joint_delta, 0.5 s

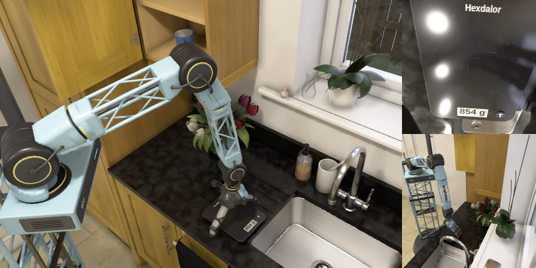R joints -23 72 -1 99 2 10 -25, 610 224 32, -2 -2 -100, 71 71 -3, 152, tips 0 -119 156, 30 118 161, 0 118 161, -30 118 161. Torso joints 913. Camera 546 -774 1314, -2 77 -64, 100 -3 -8

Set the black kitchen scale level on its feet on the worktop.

R501503501501499494499500t500505505i500494503m500494503r500494503
